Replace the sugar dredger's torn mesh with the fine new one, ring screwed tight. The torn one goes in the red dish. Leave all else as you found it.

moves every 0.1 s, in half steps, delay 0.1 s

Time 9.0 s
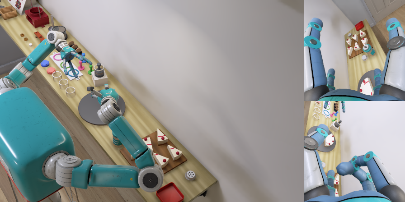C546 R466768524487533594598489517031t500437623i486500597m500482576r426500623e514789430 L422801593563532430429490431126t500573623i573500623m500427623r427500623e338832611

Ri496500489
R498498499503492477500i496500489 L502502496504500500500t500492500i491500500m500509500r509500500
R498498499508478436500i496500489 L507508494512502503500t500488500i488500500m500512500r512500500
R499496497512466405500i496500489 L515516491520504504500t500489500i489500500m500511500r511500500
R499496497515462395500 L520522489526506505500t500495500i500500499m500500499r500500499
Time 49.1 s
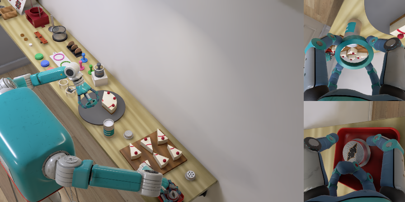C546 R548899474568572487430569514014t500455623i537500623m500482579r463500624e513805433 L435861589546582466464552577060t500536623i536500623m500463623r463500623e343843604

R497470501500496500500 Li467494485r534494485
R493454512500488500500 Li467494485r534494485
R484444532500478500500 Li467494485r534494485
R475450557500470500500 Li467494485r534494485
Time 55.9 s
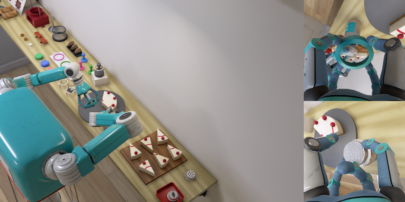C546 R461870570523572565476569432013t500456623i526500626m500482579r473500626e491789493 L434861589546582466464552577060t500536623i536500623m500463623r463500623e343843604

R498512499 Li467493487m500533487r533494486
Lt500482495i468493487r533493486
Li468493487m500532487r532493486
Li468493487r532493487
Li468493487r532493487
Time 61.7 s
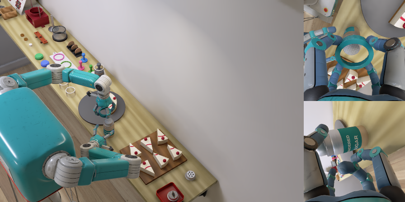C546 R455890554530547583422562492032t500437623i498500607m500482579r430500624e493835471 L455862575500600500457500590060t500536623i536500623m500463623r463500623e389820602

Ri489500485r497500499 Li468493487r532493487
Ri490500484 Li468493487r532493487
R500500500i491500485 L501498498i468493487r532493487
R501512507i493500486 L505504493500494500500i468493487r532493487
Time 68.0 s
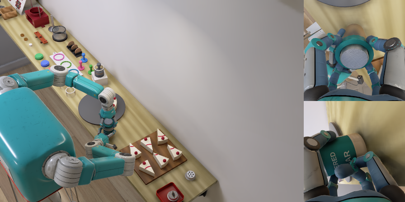C546 R459901565529547583422562493016t500451623i486500591m500481572r452500628e486839476 L459879570501600500565499576060t500536623i536500623m500463623r463500623e393820599

L497500501499608502500i468493487r532493487
L497500501501608503500i468493487r532493487
L496500500501608503500i468493487r532493487
L497500501501608503500i468493487r532493487
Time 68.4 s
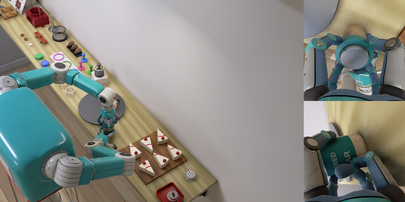C546 R459901566529547583422562493016t500451623i486500591m500481572r451500628e486839476 L460880570501600500600499507060t500536623i536500623m500463623r463500623e394816600

L497500501501608503500i468493487m500534486r532493487
L496498500502606501500i468493487m500533486r532493487
L496498500502606501500i468493487r532493487e502494501
L497500501501608503500i468493486r533493486
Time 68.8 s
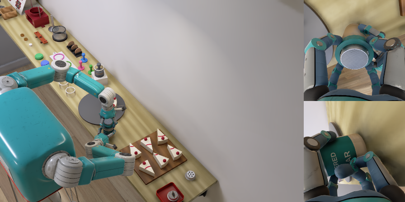C546 R459901566529547583422562493016t500451623i486500591m500481572r451500628e486839476 L459880570501600499575499434060t500536623i536500623m500463623r463500623e394813601

L497500501503608503500i468493487r533493486
L498500499504608502500i468493487r532493487
L497500501502608501500i468493487r532493487
L497500501502608501500i468493487m500533487r532493487
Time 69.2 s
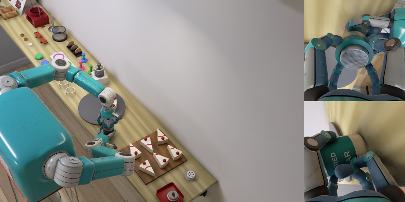C546 R459901566529547583422562493016t500451623i486500591m500481572r451500628e486838476 L459880570500600499506499400060t500536623i536500623m500463623r463500623e395811601

L497500501502608501500i468493487r532493487
L500500500502608501500i468493487r532493487
L499500502502606501500i468493487m500532487r532493486
L497500501503608499500i468493487r532493486
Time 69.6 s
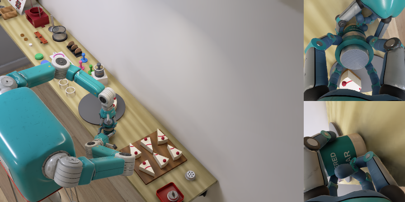C546 R459901566529547583422562493016t500451623i486500591m500481572r451500628e486838476 L459880570500600499433499426060t500536623i536500623m500463623r463500623e396809601

L498500499503608499500i468493487r532493487
L498500499502608501500i468493487r532493487
L500500500502608501500i468493487r532493487
L500500500500584500500i468493487m500532488r532493487
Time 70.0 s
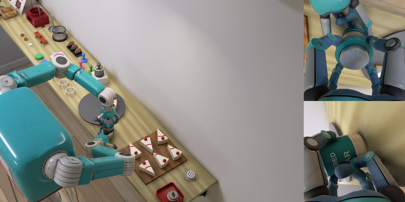C546 R459901566530547583422562493016t500451623i486500591m500481572r451500628e486838476 L459880570500600500400500496060t500536623i536500623m500463623r463500623e396806601

L498498499500542500500i468493487r532493487
Li468493487r532493487
Li468493487r532493487
Li468493487r532493487
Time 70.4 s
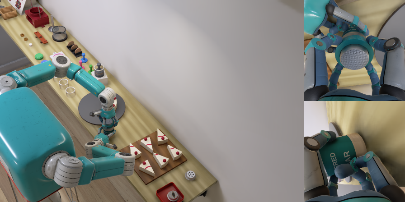C546 R459901566530547583422562493016t500451623i486500591m500481572r451500628e486838476 L459880570500600500406500534060t500536623i536500623m500463623r463500623e397806601

Lt500491498i483497496m500517496r517497496
Lt500499500i499500500m500501500r501500500
Lt500502500i501500500m500499500r499500500
Lt500503500i502500500m500498500r498500500
Lt500504500i503500500m500498500r497500500
Lt500507500i507500500m500494500r493500500
Lm500493500
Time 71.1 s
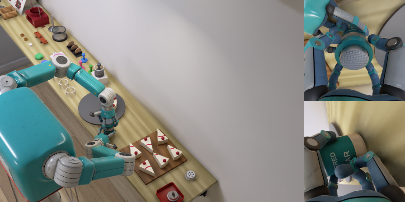C546 R459901566530547583422562493016t500451623i486500591m500481572r451500628e486838476 L459880570500600500406500534068t500541623i540500623m500459623r459500623e397806601

Lm500495500r496500500
Li502500500m500499500
hold
L500496500500476500500
L500496500500434500500
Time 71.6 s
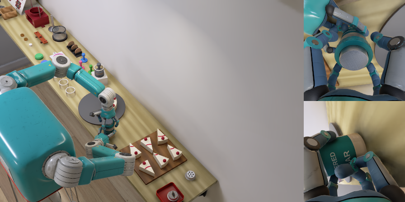C546 R459901566530547583422562493016t500451623i486500591m500481572r452500628e486838476 L459880570500600500406500534078t500545623i545500623m500454623r455500623e397806601

L498498499500406500500
L498498499501394498500
L498498499501392498500
L498496499500392500500
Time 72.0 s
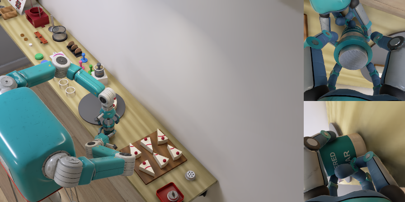C546 R459901566530547583422562493016t500451623i486500591m500481572r452500628e486838476 L459880570500600500403500474078t500545623i545500623m500454623r455500623e396807601

L499496497500394500500e496518498
L501498498500394500500
L500498500500392500500
L500496500501392498500
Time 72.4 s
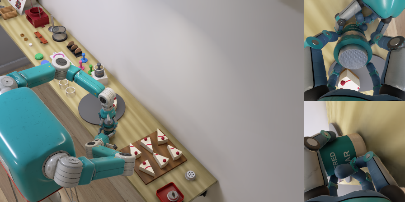C546 R459901566530547583422562493016t500451623i486500591m500481572r452500628e487838476 L459880570500600500451500413078t500545623i545500623m500454623r455500623e396810600

L499498497501392498500
L498498499499394497500
L498496499498394499500
L498496499500392500500
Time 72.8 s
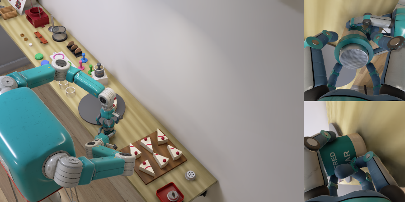C546 R459901566530547583422562493016t500451623i486500591m500481572r452500628e487838476 L459880570500600500528500404078t500545623i545500623m500454623r455500623e395812600

L499498497500392500500
L501498498501392498500
L498496499500394500500
L498496499500394500500
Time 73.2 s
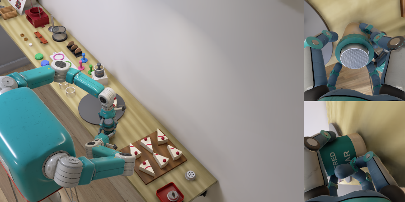C546 R459901566530547583422562493016t500451623i486500591m500481572r452500628e487838476 L459880570500600500588500453078t500545623i545500623m500454623r455500623e394814600

L500498500501394498500
L498498499500392500500
L498496499498392499500
L498498499500394500500
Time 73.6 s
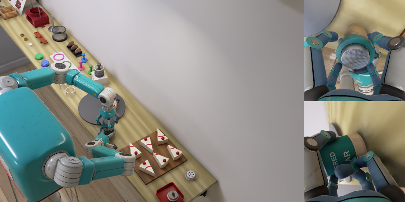C546 R459901566530547583422562493016t500451623i486500591m500481572r452500628e487838476 L459880570500600500596500530078t500545623i545500623m500454623r455500623e394817599

L500498500500394500500
L501498498501392498500
L499498497501392498500
L498496499500392500500e495526491
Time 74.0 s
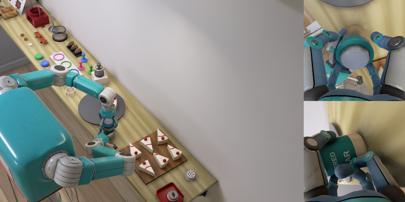C546 R459901566530547583422562493016t500451623i486500591m500481572r452500628e487838476 L459880570500600500546500589078t500545623i545500623m500454623r455500623e393821599

L498496499498392499500
L500498500498394499500
L500498500500394500500
L498496499500392500500
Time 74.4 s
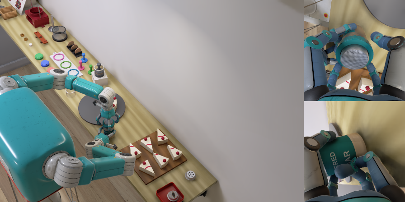C546 R459901566530547583422562493017t500451623i486500591m500481572r452500628e487839476 L459880570500600500469500595078t500545623i545500623m500454623r455500623e392826597

L498496499500414500500
L499498497500458500500
L499498497
hold
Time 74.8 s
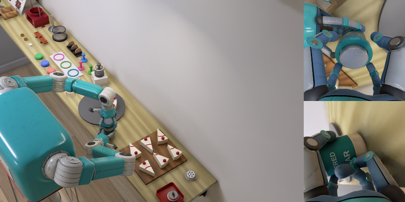C546 R459901566530547583422562493017t500451623i486500591m500481572r452500628e487839476 L459879570500600500422500563078t500545623i545500623m500454623r455500623e391829595

hold
L500498500t500492500i492500500m500508500r509500500
Lt500496500i494500500m500506500r506500500
Lt500483497i476500495m500524495r524500495
Lt500495500i495500500m500505500r505500500
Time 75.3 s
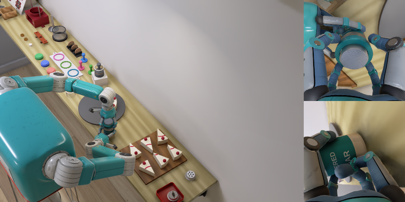C546 R459901566530547583422562493017t500451623i486500591m500481572r452500628e487839476 L459880570500600500422500563067t500540623i539500623m500460623r461500623e392829595

Lt500499500r502500500
Lt500487497i479500495m500521495r521500495
Lt500474490i463500484m500538484r537500484
Lt500469486i456500476m500544476r544500477
L498498499500524500500t500472488i459500479m500541479r541500479
